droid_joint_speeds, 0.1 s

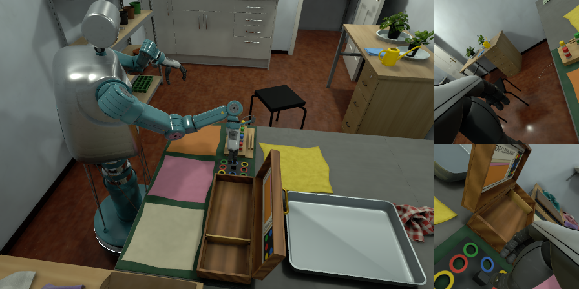R joints 48 -12 23 79 -66 -115 88, 488 -368 81, 0 0 -100, -58 -81 1, 27, tips 15 26 124, 21 68 125, 4 68 125. L joints 50 37 -38 144 32 -114 58, 426 173 227, 9 0 -100, -100 4 -9, 70, tips 15 -4 125, 21 -89 126, 4 -89 125. Torso joints 271. Base. Camera 32 -1121 927, 34 68 -66, 90 -44 0

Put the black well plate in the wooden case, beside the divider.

[0.01, -0.01, -0.01, -0.03, 0.00, 0.00, 0.03, 0.72, 0.000, 0.000, 0.000, 0.000, 0.000, 0.000, 0.000, 0.000, 0.000, 0.00, 0.00, 0.00, 0.00, 0.00, 0.00, 0.00, 0.27, 0.000, 0.000, 0.000, 0.000, 0.000, 0.000, 0.000, 0.000, 0.000, 0.000, 0.000, 0.000, 0.00]
